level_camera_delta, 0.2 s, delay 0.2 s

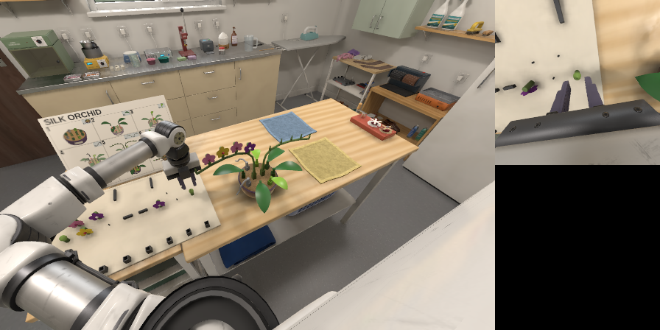R -217 532 421, 0 100 0, 90 0 44, 28. Base. Camera 605, 0 72 70, 100 0 0

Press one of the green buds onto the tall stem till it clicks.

R499510500501499501500 B500500500
